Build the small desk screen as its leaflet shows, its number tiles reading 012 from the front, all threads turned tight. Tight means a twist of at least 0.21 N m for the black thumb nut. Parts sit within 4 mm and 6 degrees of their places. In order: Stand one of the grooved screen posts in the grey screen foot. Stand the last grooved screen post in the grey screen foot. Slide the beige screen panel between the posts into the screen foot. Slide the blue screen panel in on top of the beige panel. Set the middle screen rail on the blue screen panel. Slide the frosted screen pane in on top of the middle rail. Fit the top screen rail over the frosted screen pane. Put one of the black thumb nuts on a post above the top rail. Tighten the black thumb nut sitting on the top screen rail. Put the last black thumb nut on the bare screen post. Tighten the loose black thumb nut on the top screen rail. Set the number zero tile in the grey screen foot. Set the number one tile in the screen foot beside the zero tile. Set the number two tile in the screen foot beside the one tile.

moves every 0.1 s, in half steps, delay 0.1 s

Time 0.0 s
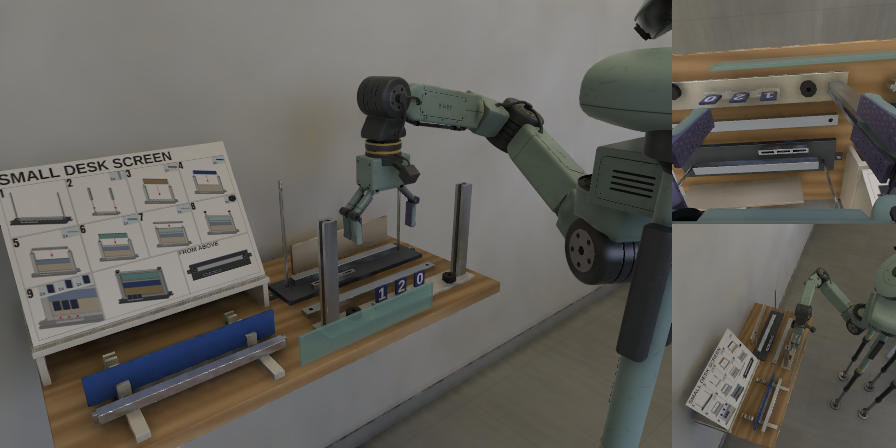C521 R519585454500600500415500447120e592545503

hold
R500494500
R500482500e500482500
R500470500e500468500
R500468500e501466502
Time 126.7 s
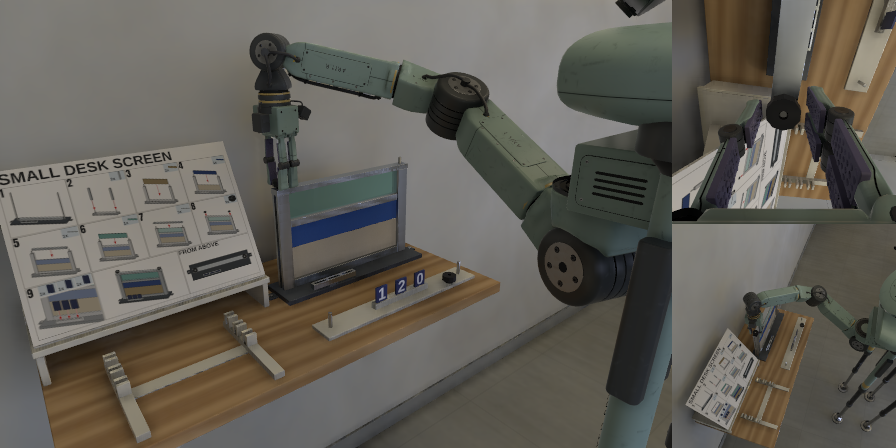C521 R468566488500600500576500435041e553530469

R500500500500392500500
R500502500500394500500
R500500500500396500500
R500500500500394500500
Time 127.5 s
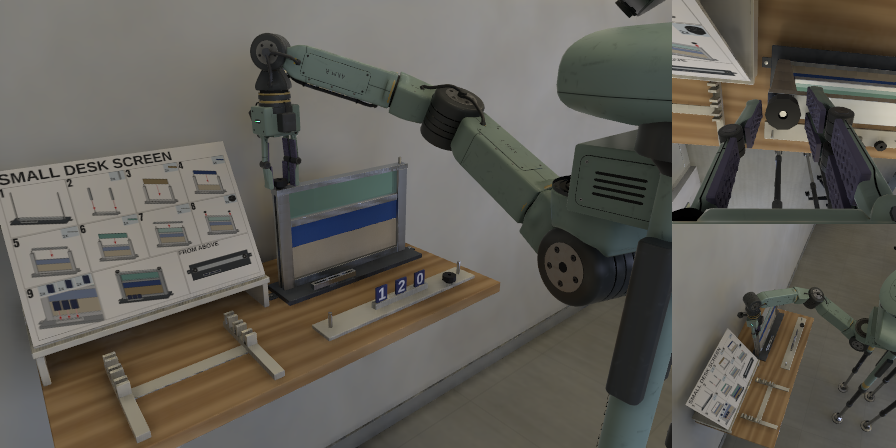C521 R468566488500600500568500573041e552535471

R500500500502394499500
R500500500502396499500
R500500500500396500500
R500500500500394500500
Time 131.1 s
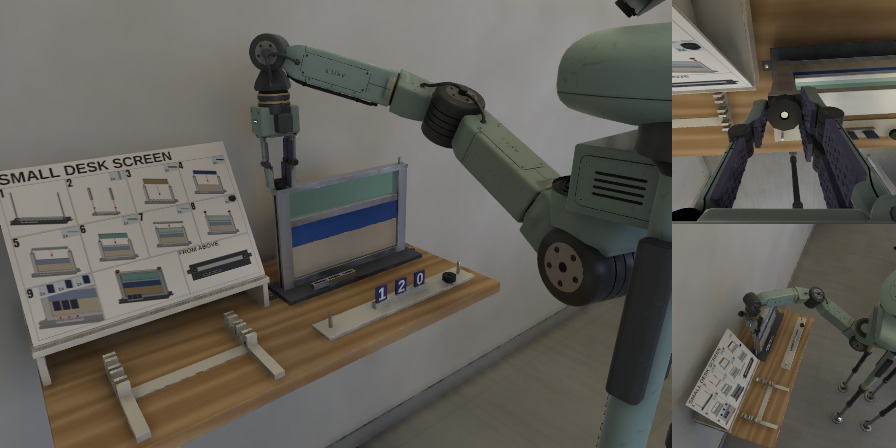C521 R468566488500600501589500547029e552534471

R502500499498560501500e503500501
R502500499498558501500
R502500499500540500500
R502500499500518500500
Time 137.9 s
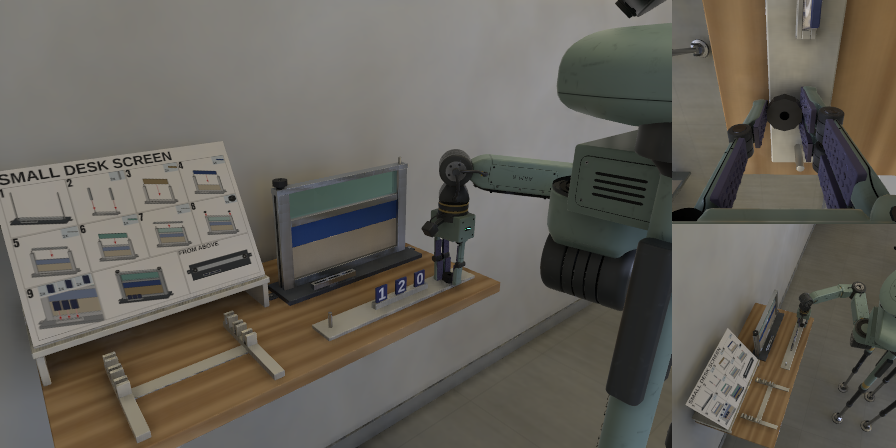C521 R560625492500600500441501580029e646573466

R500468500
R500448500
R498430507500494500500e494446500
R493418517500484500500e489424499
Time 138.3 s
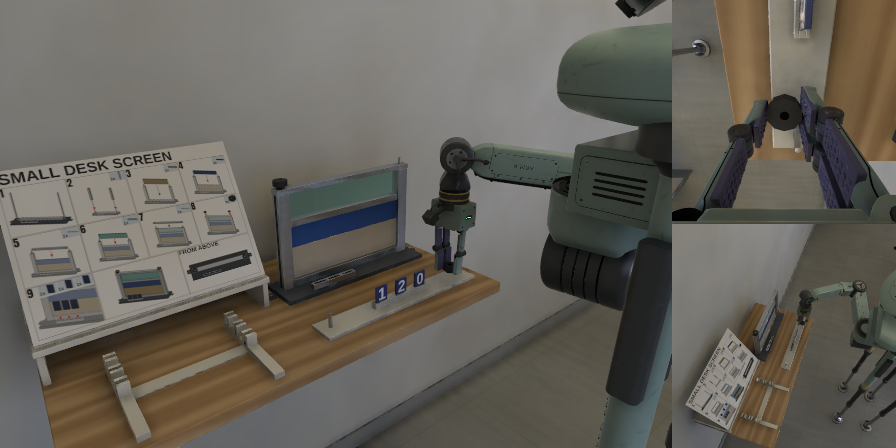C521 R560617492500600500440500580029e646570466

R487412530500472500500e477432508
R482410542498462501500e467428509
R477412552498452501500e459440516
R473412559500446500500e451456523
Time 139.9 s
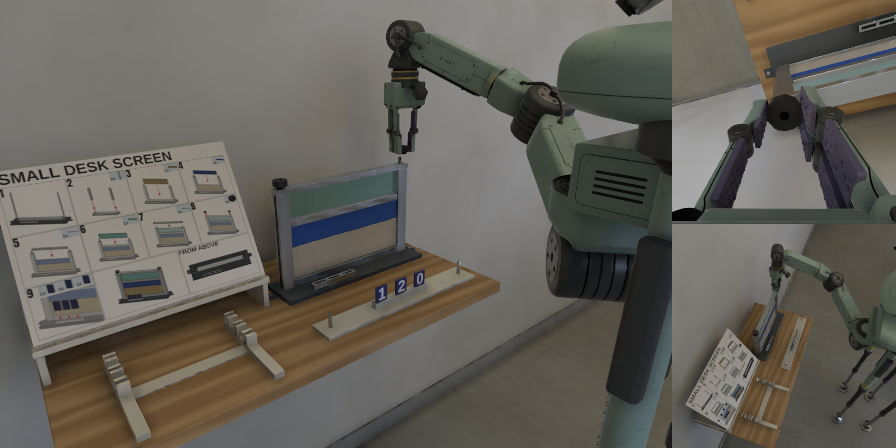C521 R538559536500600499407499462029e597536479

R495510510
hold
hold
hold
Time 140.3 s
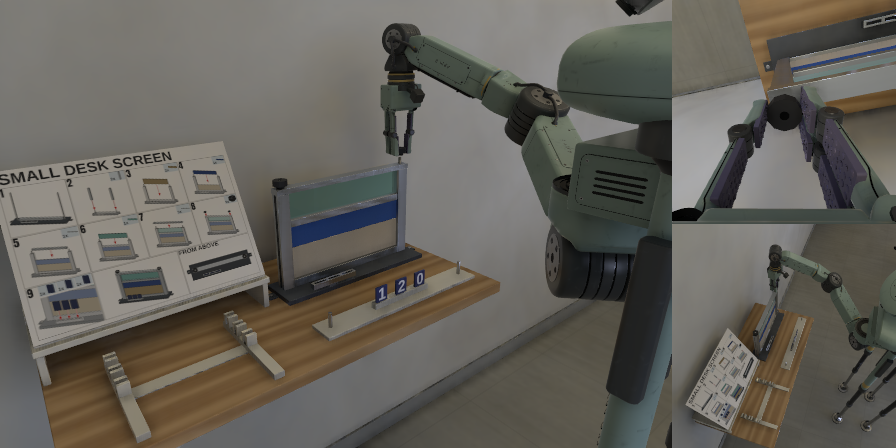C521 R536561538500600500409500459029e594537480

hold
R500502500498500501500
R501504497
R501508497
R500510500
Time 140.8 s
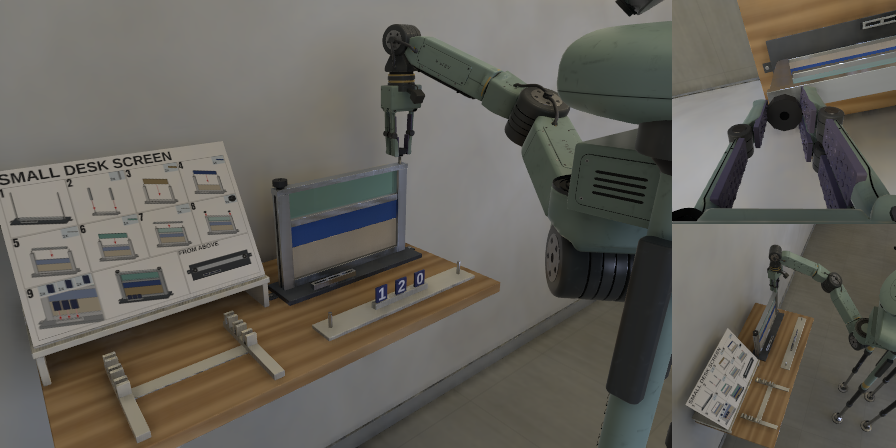C521 R537561538500600499409500459029e594537480

R501512502
R501514502
R501518502
R500500500
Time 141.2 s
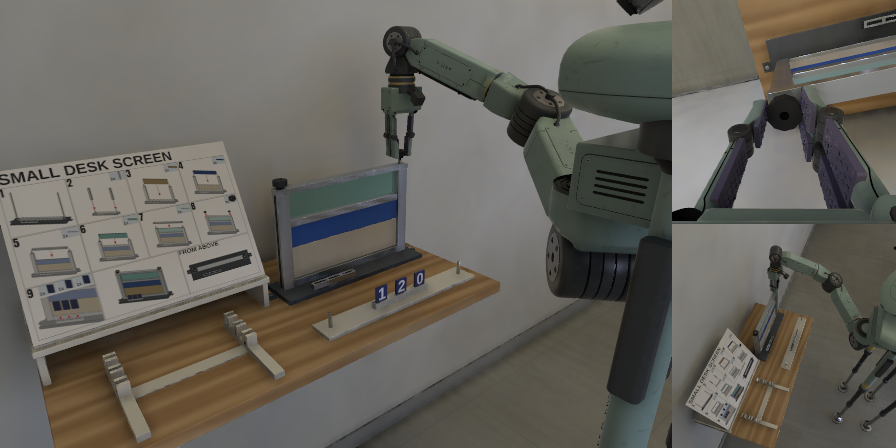C521 R537563538500600500409500459029e595538480

hold
hold
hold
hold
hold
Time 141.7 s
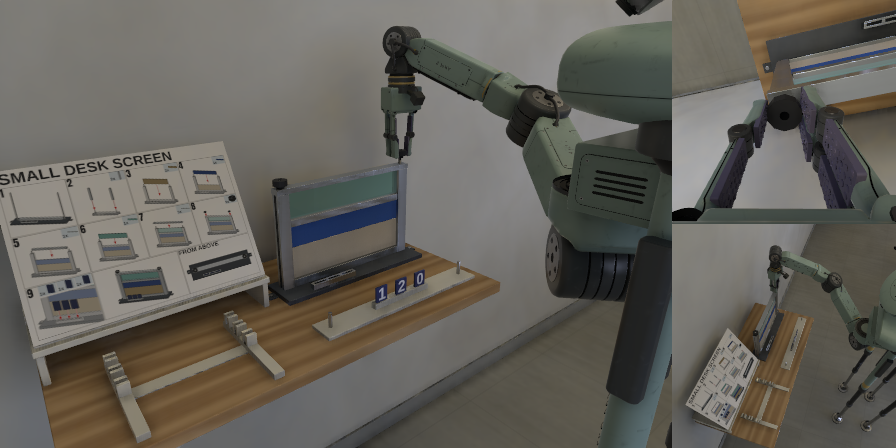C521 R537562538500600499409500459029e595538480

R499502503
hold
R499504503
R501502502
R503500501
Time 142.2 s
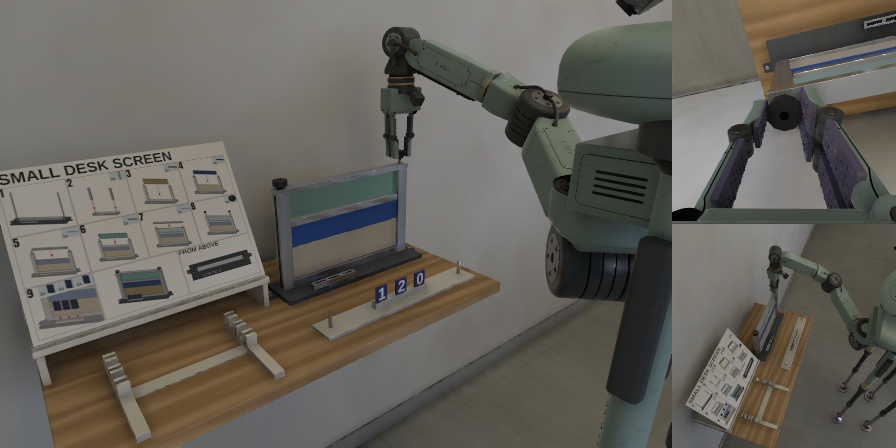C521 R536563538500600499409500459029e595538480

R504500501
R504500499
R503500497
R501500496
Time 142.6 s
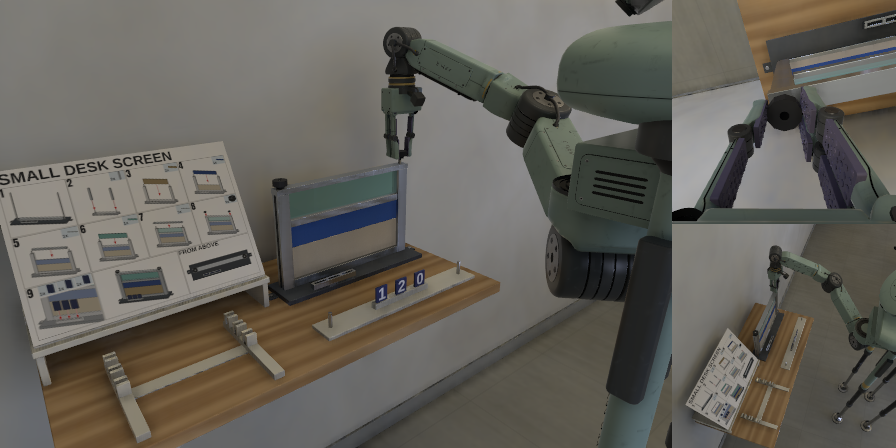C521 R537563538500600499409500459029e595538480

R501500496
R499500496
R499500496
R497500497
hold
R496500499
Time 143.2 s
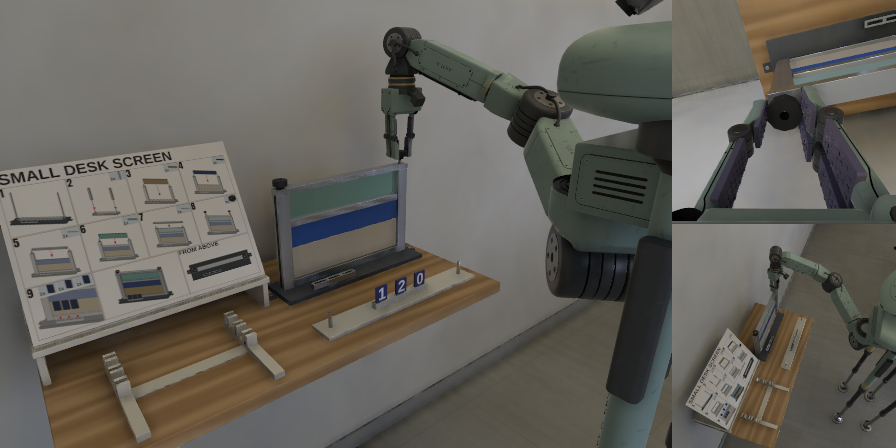C521 R537563538500600500409500460029e596538480

R496498501
hold
R499500503
R500500500
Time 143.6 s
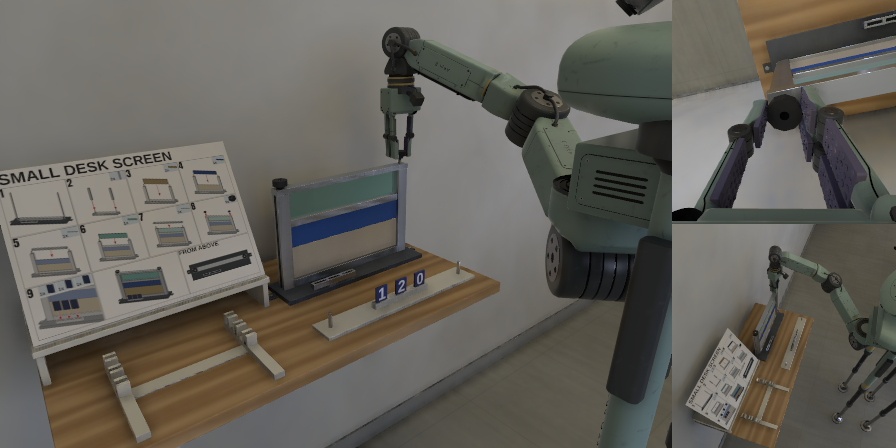C521 R536563538500600499409500460029e595538480

R501500497
hold
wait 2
R500502500
R500504500
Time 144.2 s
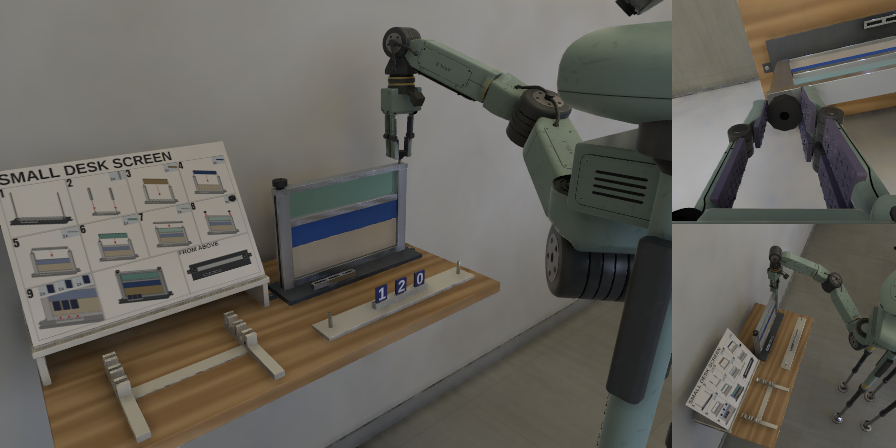C521 R537563538500600499409500459029e595538480

R500506500
R500508500
R500508500
R500508500
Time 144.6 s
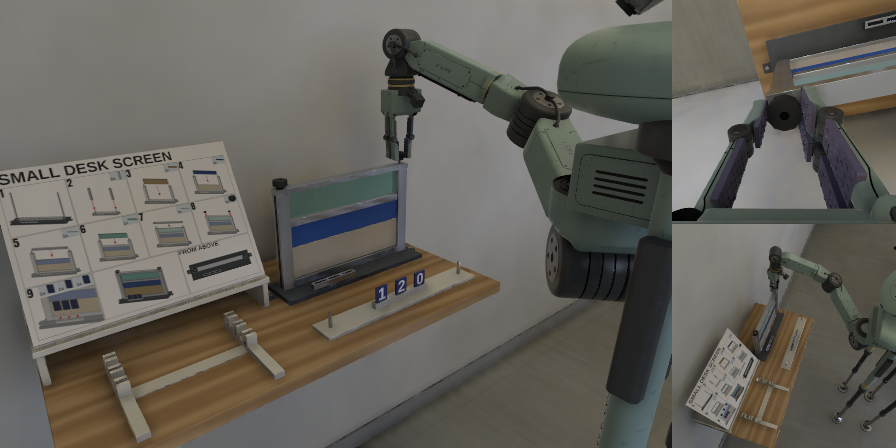C521 R537564538500600499409500459029e596539480

R500506500
hold
hold
R499500498500544500500
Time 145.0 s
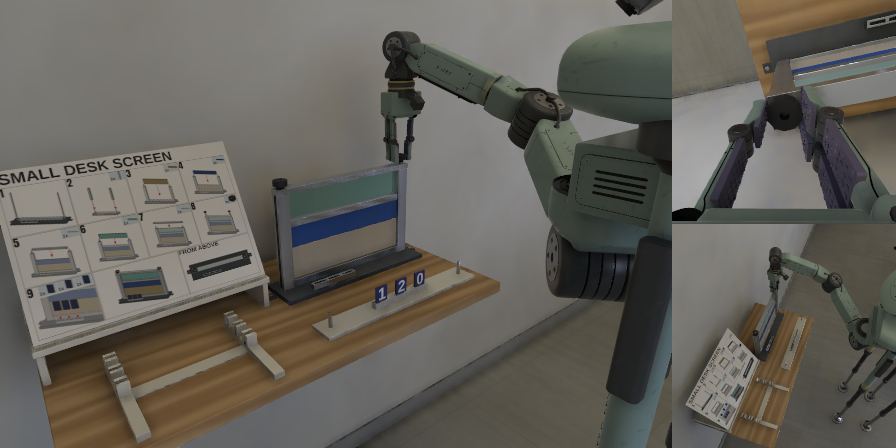C521 R537565538500600499409500459029e596539481

R499502498500588500500
R499502498500608500500
R500502500500608500500
R500502500500610500500
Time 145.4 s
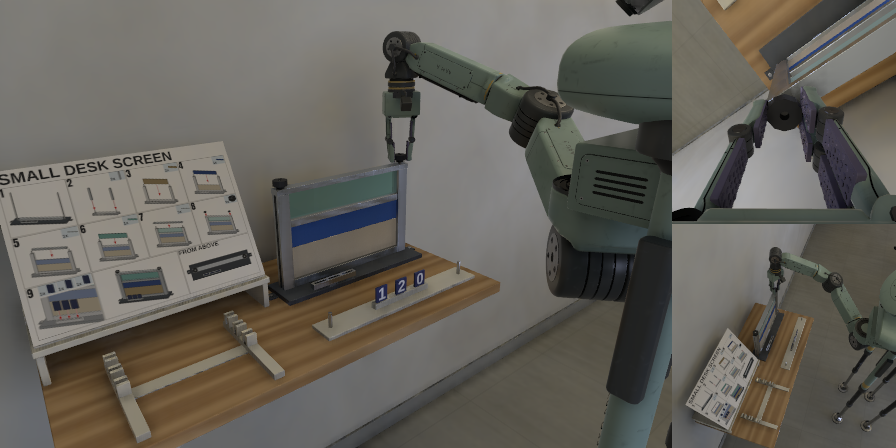C521 R537565538500600500400500507029e596538480

R500502500500610500500
R500502500500608500500
R500502500499610498500
R500502500499610498500
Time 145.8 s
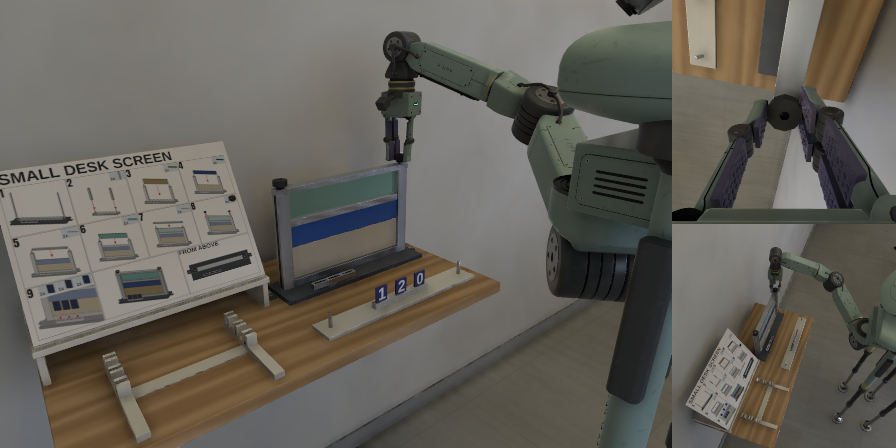C521 R537565538500600500434500575029e597536479

R500502500499612498500
R500502500499610498500
R502502499499610498500
R502502499499608498500
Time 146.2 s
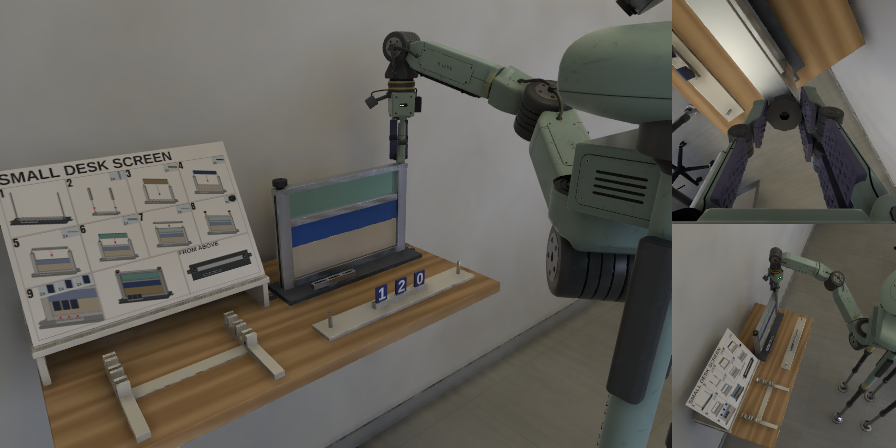C521 R536565538500600500508500600029e597534478

R502502499499610498500
R502502499497610499500
R502502499497612499500
R502502499499608498500
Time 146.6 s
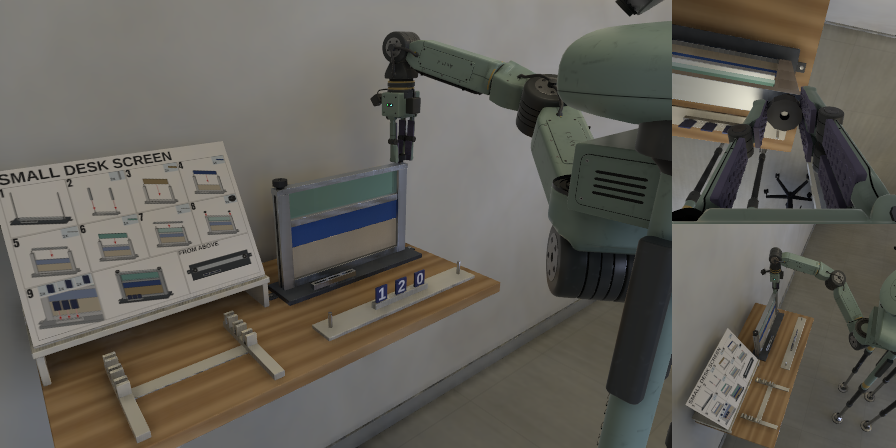C521 R536565538500600500576500565029e597532477

R502502499499610498500
R502502499499608498500e499496498
R502502499499610498500
R502502499497610499500e499498498
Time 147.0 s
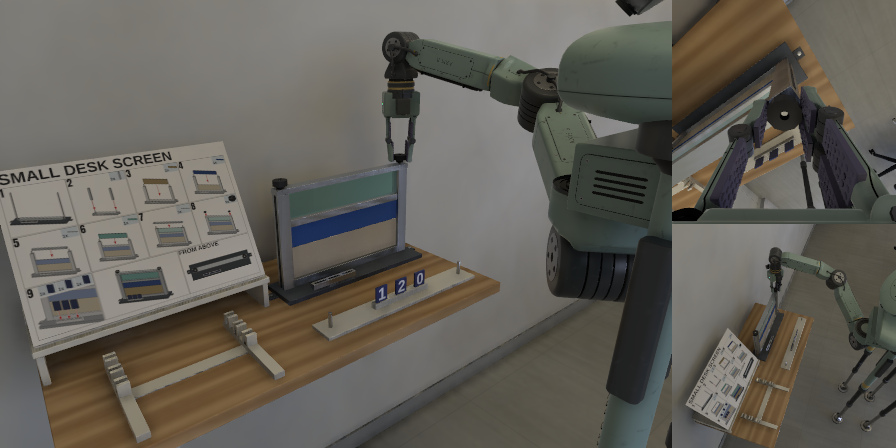C521 R536565538500600500600500493029e597529476

R501502497497608499500e501506502
R501502497499608498500
R501502497499610498500
R501502497497610499500e499504503
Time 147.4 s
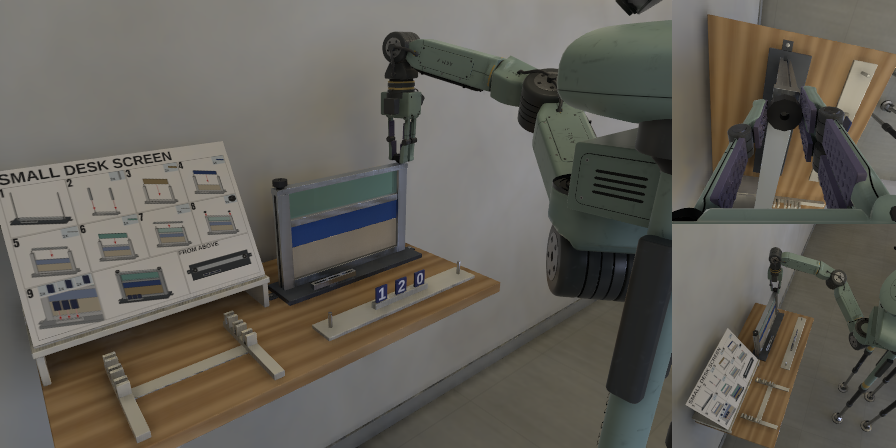C521 R536565538500600500566500425029e597529476

R501502497497610499500
R501502497497610499500
R501502497497604499500
R501502497497564499500
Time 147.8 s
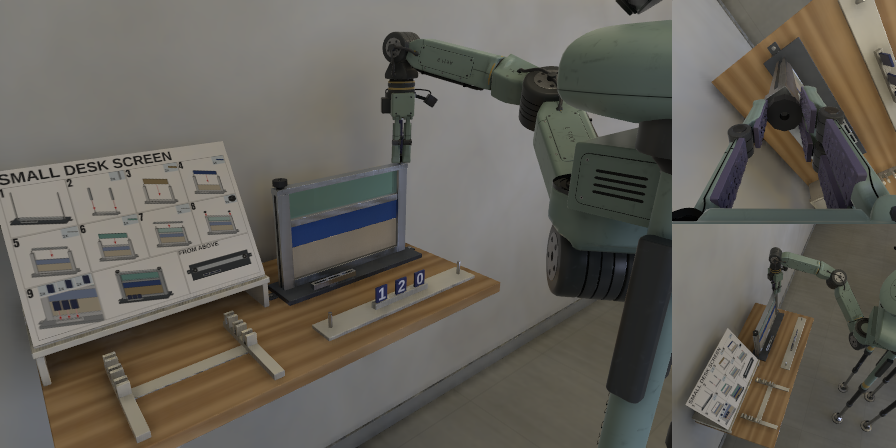C521 R537565538500600500492500400029e597528475

R501502497497526499500
hold
hold
R500500500500500500500
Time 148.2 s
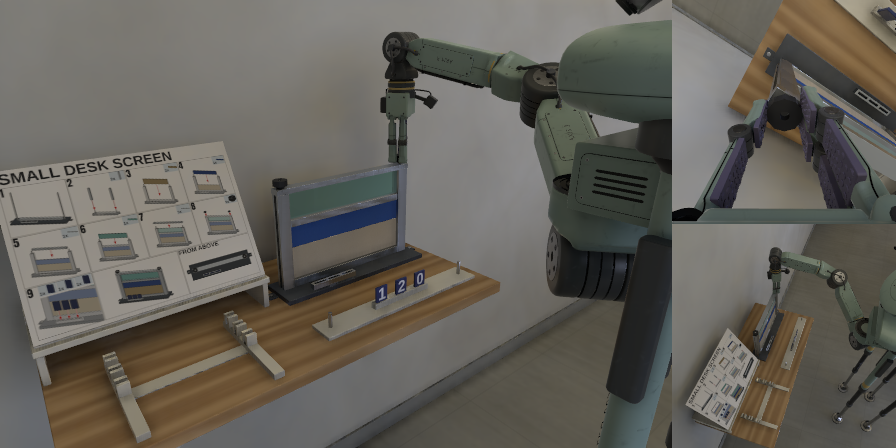C521 R537565538500600500464500407029e596527474

hold
hold
hold
R500500500500500500511
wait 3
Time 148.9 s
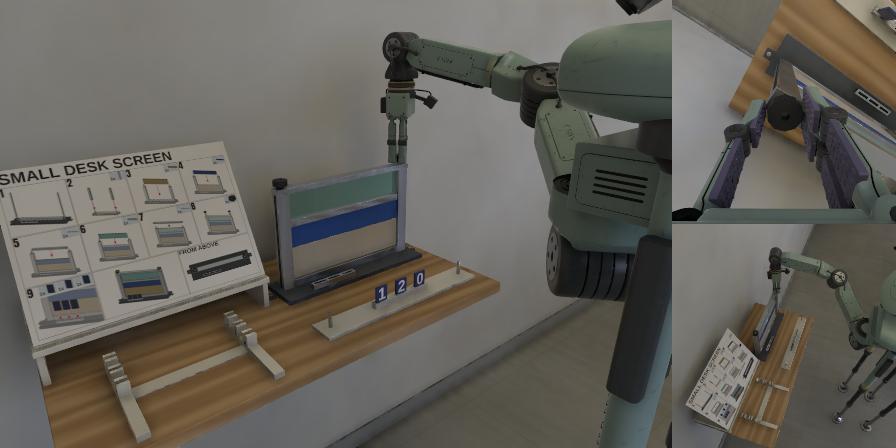C521 R537565538500600500463500407037e596527474

R500500500500496500500
R500500500498464501500
R499502498498424501500
R499502498500398500500
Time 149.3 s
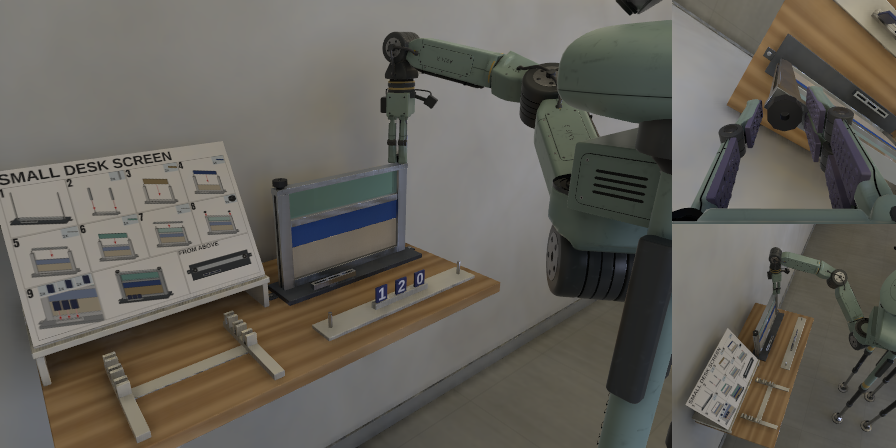C521 R537565538500600499472499404040e596527475

R500500500502392499500
R502500499500390500500
R500500500500390500500
R500500500500392500500
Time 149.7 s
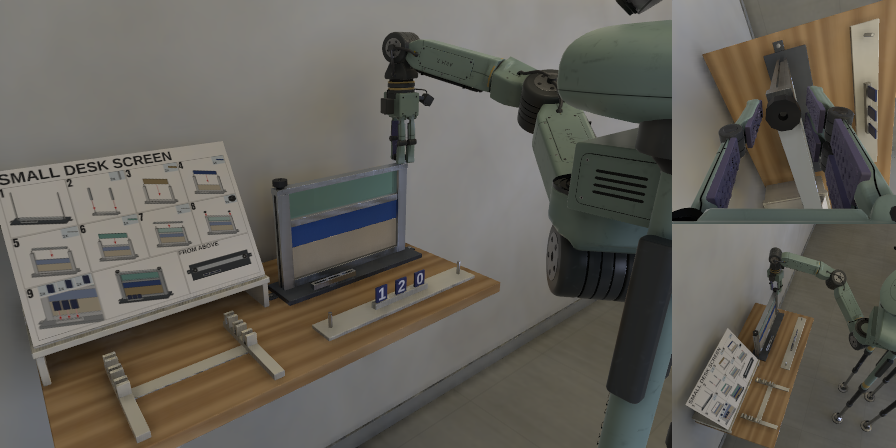C521 R537565538500600499545499411040e597530476

R500500500500392500500
R500500500500392500500
R500500500501392502500
R500502500499392503500
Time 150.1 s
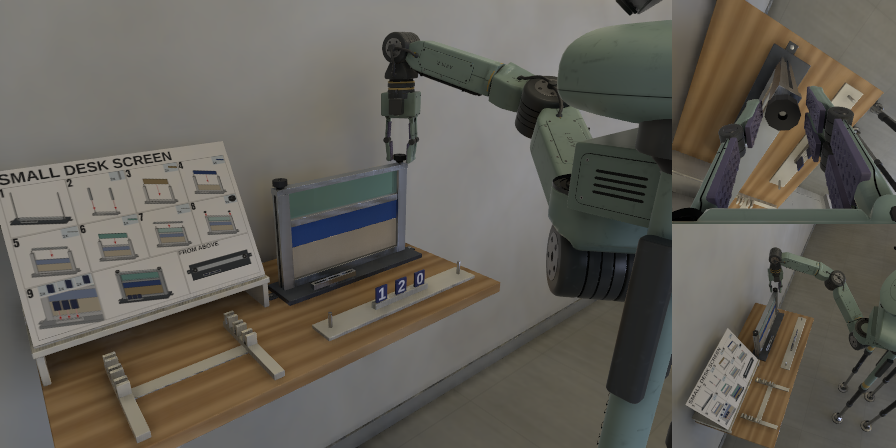C521 R537565538501600500595499469040e597533478

R500502500500390500500
R500500500500392500500
R500500500500392500500
R500500500500390500500
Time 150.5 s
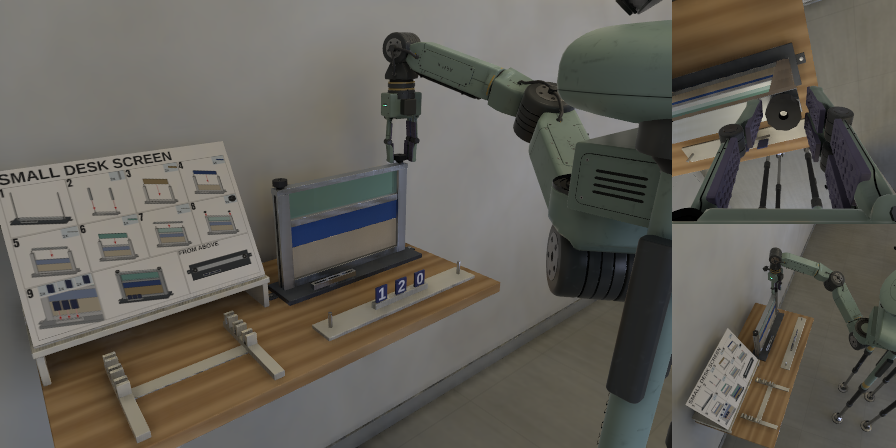C521 R537565538500600500590500544040e597536479

R500500500500392500500
R500500500500392500500
R500500500500390500500
R498500501500390500500
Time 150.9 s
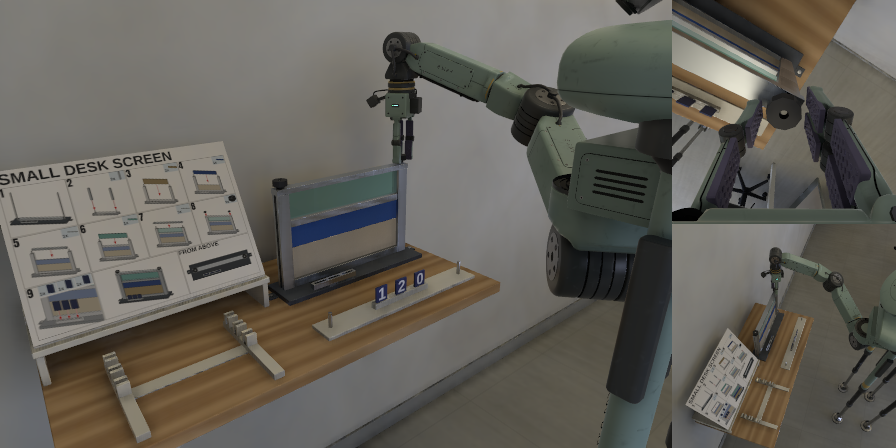C521 R537565538500600500534500594040e597538480

R500500500500390500500
R500500500498392501500
R500500500498390501500
R498500501501392502500
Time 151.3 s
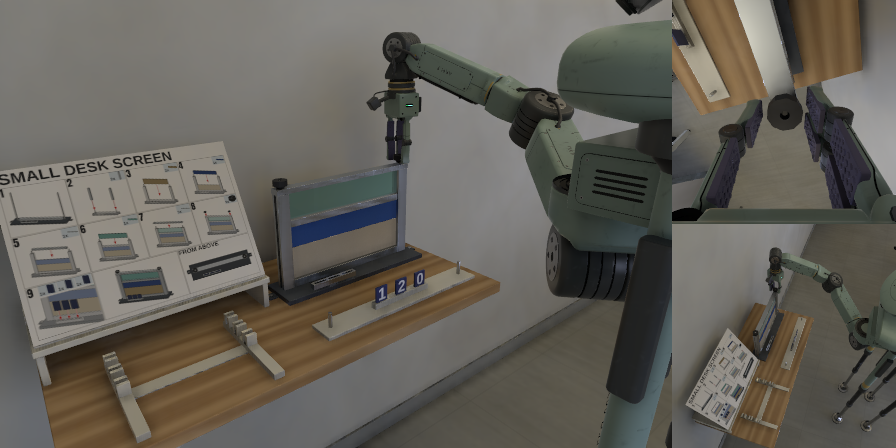C521 R537565538500600499457501590040e597539481

R500502500501394502500
R502500499500390500500
R500500500500392500500
R497500499500394500500e501490496
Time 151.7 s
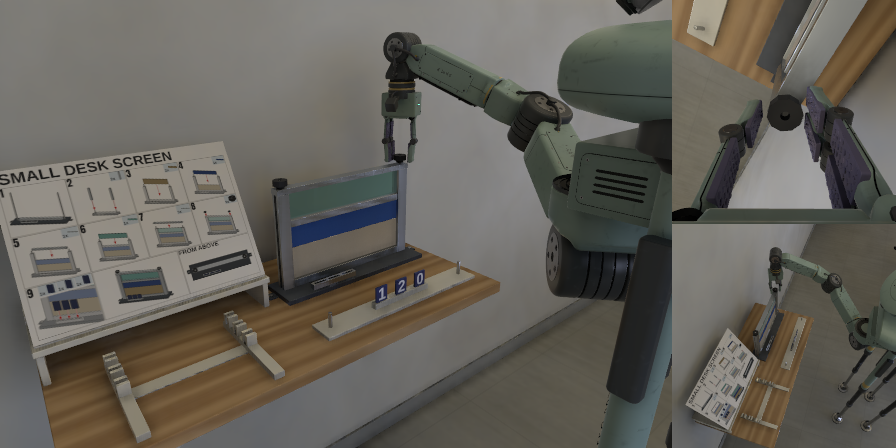C521 R537565538500600499406500534040e596541481

R500500500500394500500
R502498499500406500500
R500500500500428500500
R500500500500458500500
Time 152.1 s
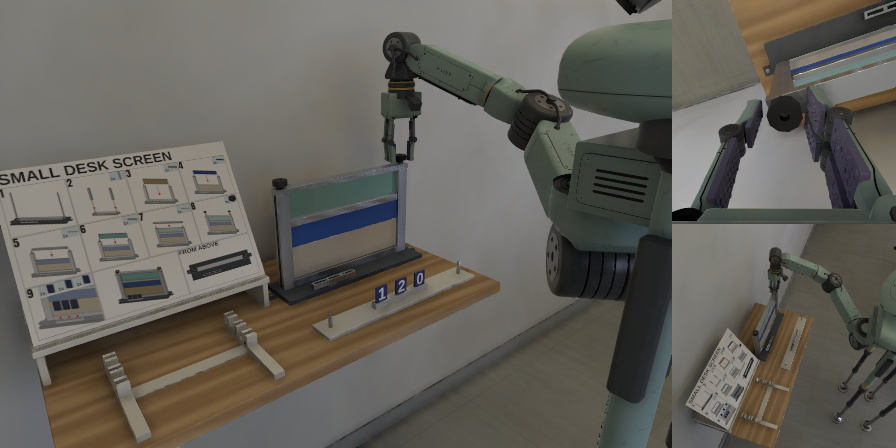C521 R537565538500600499407500462040e596540481

R500500500
hold
R500500500500500500483
hold
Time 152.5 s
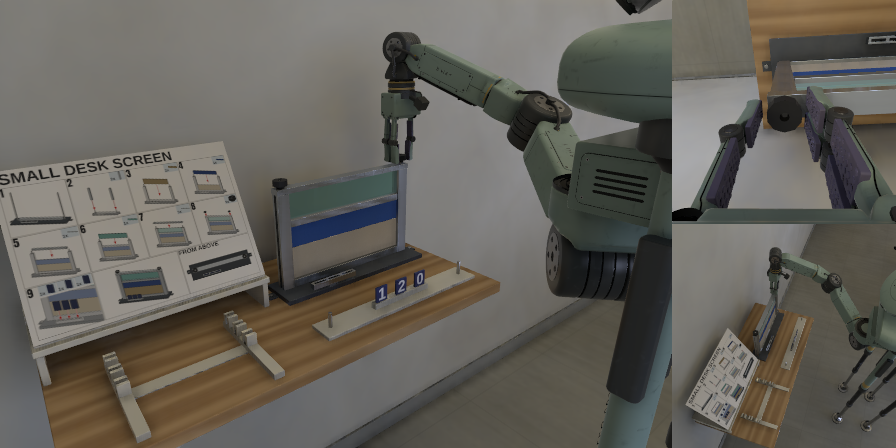C521 R537565538500600499416500446040e596541481

R500500500
hold
hold
hold
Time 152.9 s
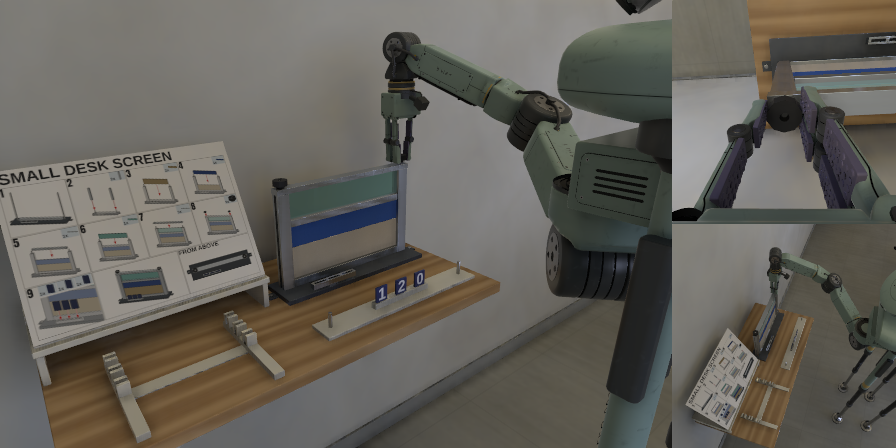C521 R537565538500600499416500445030e596541481

R500500500500504500500
R500500500500538500490
R500500500500580500500
R500500500500606500500
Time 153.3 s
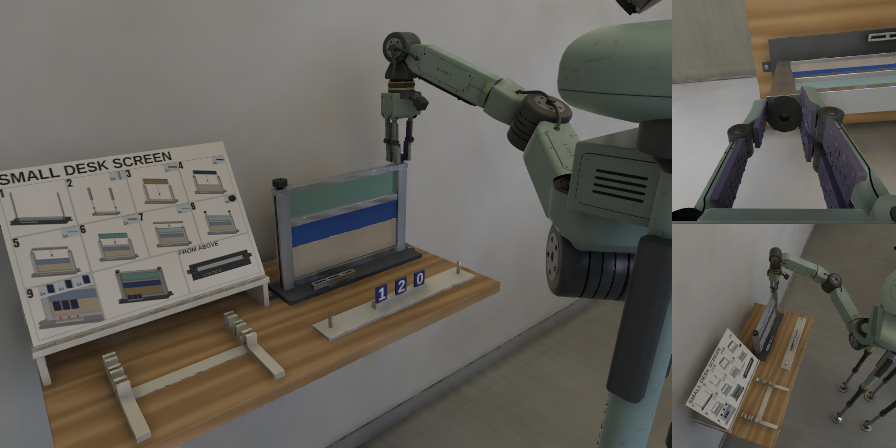C521 R537565538500600499411500454029e596541481

R500502500500610500500
R500502500500612500500
R501502502499614498500
R501502502499614498500
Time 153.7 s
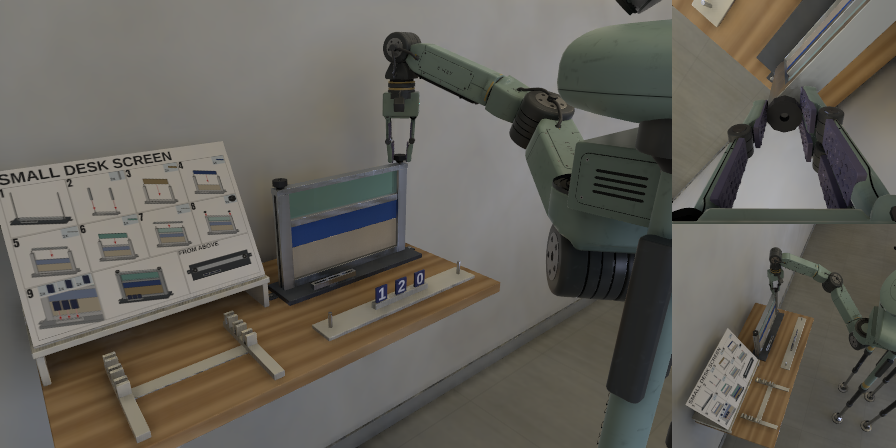C521 R536565538500600499404500529029e597539481

R501502502499614498500
R503502501499614498500
R503502501499614498500
R503502501499614498500
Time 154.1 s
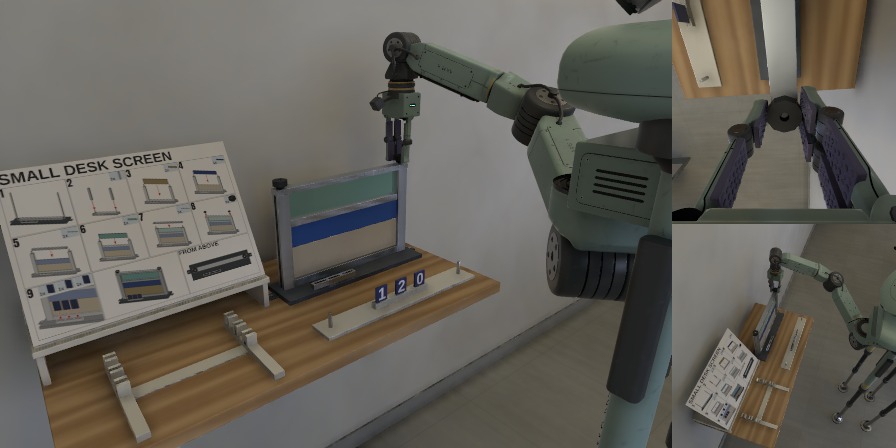C521 R536565538499600500455500589029e597537480

R503502501499614498500
R504502499499614498500
R504502499497616499500
R504502499497614499500
